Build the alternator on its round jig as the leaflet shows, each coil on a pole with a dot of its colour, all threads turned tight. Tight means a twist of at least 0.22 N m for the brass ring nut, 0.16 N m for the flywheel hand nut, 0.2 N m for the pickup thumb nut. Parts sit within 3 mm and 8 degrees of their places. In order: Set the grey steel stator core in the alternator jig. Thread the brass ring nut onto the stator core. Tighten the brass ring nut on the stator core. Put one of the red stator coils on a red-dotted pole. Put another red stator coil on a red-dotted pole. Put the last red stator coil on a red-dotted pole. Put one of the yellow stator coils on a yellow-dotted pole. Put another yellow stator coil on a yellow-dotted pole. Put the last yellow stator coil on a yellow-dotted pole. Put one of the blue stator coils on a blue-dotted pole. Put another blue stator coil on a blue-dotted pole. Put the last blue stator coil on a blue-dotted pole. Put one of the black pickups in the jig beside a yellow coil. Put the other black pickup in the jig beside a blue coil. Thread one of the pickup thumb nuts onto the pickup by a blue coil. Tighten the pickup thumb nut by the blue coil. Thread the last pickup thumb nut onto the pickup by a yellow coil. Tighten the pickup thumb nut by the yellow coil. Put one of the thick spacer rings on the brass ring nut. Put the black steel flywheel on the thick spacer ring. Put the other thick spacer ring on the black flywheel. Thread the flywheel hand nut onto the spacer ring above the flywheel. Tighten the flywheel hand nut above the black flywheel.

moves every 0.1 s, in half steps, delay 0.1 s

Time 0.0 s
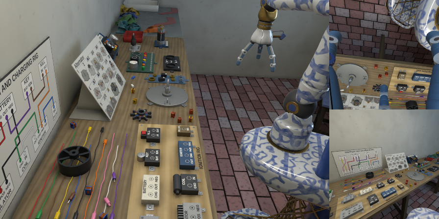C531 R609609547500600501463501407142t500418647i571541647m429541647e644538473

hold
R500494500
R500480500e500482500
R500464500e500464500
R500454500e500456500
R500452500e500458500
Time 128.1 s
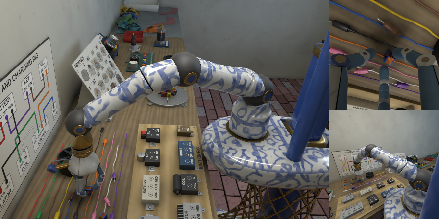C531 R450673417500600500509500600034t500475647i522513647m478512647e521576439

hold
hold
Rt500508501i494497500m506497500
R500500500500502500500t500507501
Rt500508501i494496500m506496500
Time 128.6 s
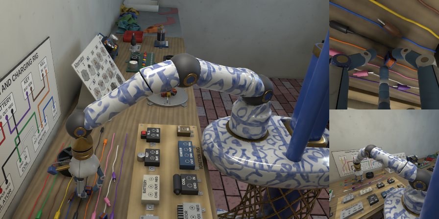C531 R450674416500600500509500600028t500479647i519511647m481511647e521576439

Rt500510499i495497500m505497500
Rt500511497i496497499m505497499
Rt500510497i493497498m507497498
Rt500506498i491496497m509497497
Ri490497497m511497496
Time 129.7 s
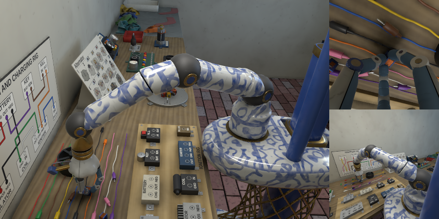C531 R450674416500600500510500600009t500496645i515508648m485508648e521577439

R505446510500498500500
R514426527500494500500
R526422550500492500500
R540440579500488500500
R552464603500486498500
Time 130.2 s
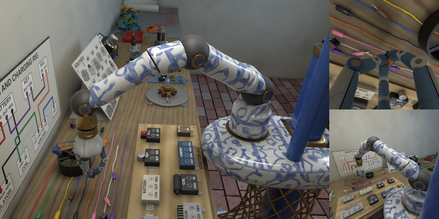C531 R454658424499600499505501600009t500496645i515508648m485508648e526564443

R556484614500484498500
R559494618502482498500
R559496618502480498500
R559498618502480500500
R559498618502478500500
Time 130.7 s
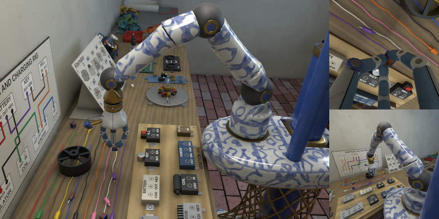C531 R469655454499600499488501599009t500496645i515509648m485508648e535546457

R559498618502478498500
R557498616500478498500
R557498616500476500500
R559498616502476500500
R559498616502478500500
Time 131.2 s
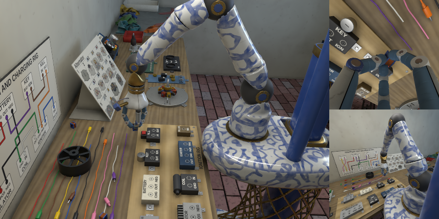C531 R485654486498600499468500595009t500496645i515509648m485508648e544537473

R557498616502478498500
R556498614502476498500
R556498614502476500500
R556498614502476500500
R554498614502478500500
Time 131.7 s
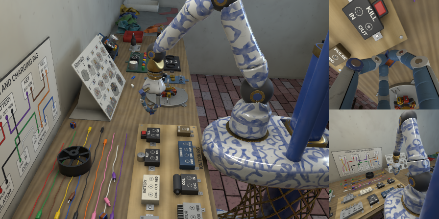C531 R500654517498600500448499586009t500496645i515509648m485508648e551533487

R557498616502478500500
R557496616502478500500
R556496614502480500500
R556498614502482500500
R556498614502482500500
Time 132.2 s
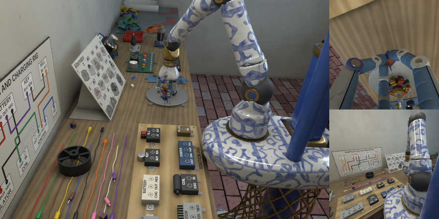C531 R516653548497600501433498574009t500496645i515509648m485508648e556534501

R554498612502484500500
R550498605502486500500
R543498589502488500500
R533498570502492500500
R519498539
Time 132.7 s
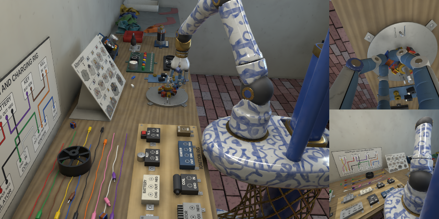C531 R530653575497600501423498564009t500496645i515509648m485508648e559539515

hold
R500500500
hold
R500504500
R502520500500498500500
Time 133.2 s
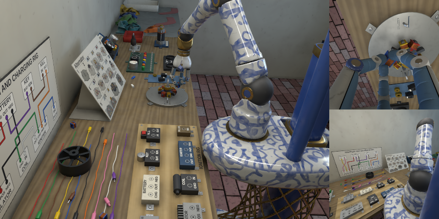C531 R531653579497600501423497564009t500496645i515509648m485508648e560541518

R506540500500494502500
R506556504500494504500
R502558506502496504500
R498550506
R494538504
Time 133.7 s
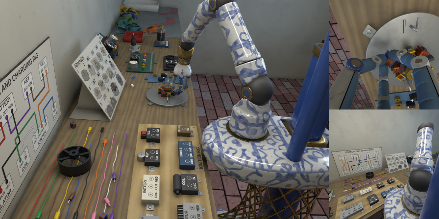C531 R532665579495600502421495561009t500496645i515509648m485508648e558545523

R496520502
hold
R500500500
hold
hold
R498500502500498500500
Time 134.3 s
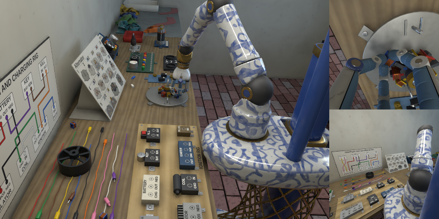C531 R531669580495600502421495561009t500496645i515509648m485508648e557548526

R496500504
R494500504
R494498504
R492498507
R492500507
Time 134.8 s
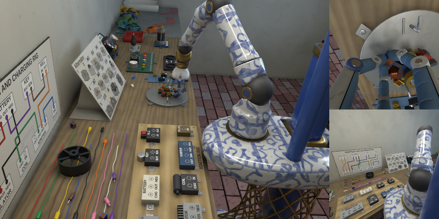C531 R530669581495600502420495560009t500496645i515509648m485508648e556548527

R492500507
R492500507t500499500i498499499m502500499
R494500504m504500498
Rm504501497
Rm506501497
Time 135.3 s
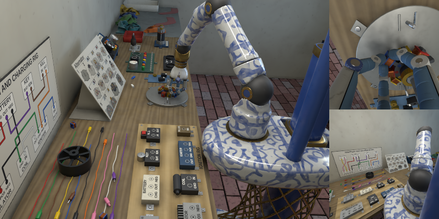C531 R528669582495600502420495560011t500495645i516508648m485508647e555549527

Ri497500499m508501497
Ri498500499m506500498
Ri499500500m502500500
R498498500t500499500i499500500m499500500
R498496500t500498500i500501500m498501500
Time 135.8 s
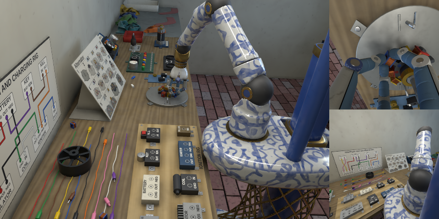C531 R528669582495600502420495560011t500495645i518508648m485508647e555550527

R500494500t500497500i501501499m497502500
R502492500t500497500i502501499m497502500
R504490498502500502500t500492500i504503499m495503500
R504490496509502511500t500489501i503502500m496503500
R502492496516504521500t500490502i500501500m499502500
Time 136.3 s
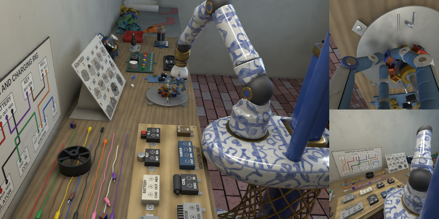C531 R529667582494600503420493560021t500488645i520510647m481510647e556548526

R496498502520506525500t500493501m501500500
R489502509520506523500t500497501i498500500m502499500
R487500511513504515500m502499500
R489498509
R490500507
